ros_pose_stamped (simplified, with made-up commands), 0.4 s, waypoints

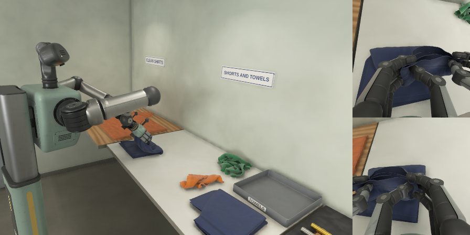R 603 -40 126, 71 1 -71, -11 -99 -13, 2, tips 0 -5 142, 23 -1 142, 0 14 147, -23 2 143. L 624 72 125, 61 -36 -71, -38 -91 14, 1, tips 0 4 142, 23 1 142, 0 -15 148, -23 -4 144. Base. Camera -294 -1153 722, 69 66 -30, 70 -71 5
right_pose: {position: {x: 0.6028, y: -0.0401, z: 0.1258}, orientation: {x: -0.920, y: 0.078, z: -0.382, w: 0.038}}
right_gripper: {position: 0.0016}
right_thumb: {thumb_x: 0.0000, thumb_y: -0.0048, thumb_z: 0.1419}
right_index: {index_x: 0.0230, index_y: -0.0014, index_z: 0.1417}
right_middle: {middle_x: 0.0000, middle_y: 0.0145, middle_z: 0.1474}
right_ring: {ring_x: -0.0230, ring_y: 0.0023, ring_z: 0.1433}
left_pose: {position: {x: 0.6239, y: 0.0719, z: 0.1251}, orientation: {x: 0.911, y: -0.157, z: 0.357, w: 0.137}}
left_gripper: {position: 0.0014}
left_thumb: {thumb_x: 0.0000, thumb_y: 0.0041, thumb_z: 0.1417}
left_index: {index_x: 0.0230, index_y: 0.0010, index_z: 0.1417}
left_middle: {middle_x: 0.0000, middle_y: -0.0150, middle_z: 0.1479}
left_ring: {ring_x: -0.0230, ring_y: -0.0036, ring_z: 0.1443}
base: {forward: 0.0000, left: 0.0000, turn_left: 0.000}

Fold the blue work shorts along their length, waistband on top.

right_pose: {position: {x: 0.5746, y: -0.0345, z: 0.1011}, orientation: {x: -0.907, y: 0.073, z: -0.412, w: 0.035}}
right_gripper: {position: 0.0000}
right_thumb: {thumb_x: 0.0000, thumb_y: 0.0121, thumb_z: 0.1319}
right_index: {index_x: 0.0230, index_y: -0.0002, index_z: 0.1415}
right_middle: {middle_x: 0.0000, middle_y: -0.0031, middle_z: 0.1406}
right_ring: {ring_x: -0.0230, ring_y: -0.0014, ring_z: 0.1410}
left_pose: {position: {x: 0.5957, y: 0.0789, z: 0.0989}, orientation: {x: 0.898, y: -0.159, z: 0.387, w: 0.138}}
left_gripper: {position: 0.0000}
left_thumb: {thumb_x: 0.0000, thumb_y: -0.0124, thumb_z: 0.1319}
left_index: {index_x: 0.0230, index_y: 0.0021, index_z: 0.1410}
left_middle: {middle_x: 0.0000, middle_y: 0.0033, middle_z: 0.1407}
left_ring: {ring_x: -0.0230, ring_y: 0.0031, ring_z: 0.1411}
base: {forward: 0.0003, left: -0.0001, turn_left: 0.000}
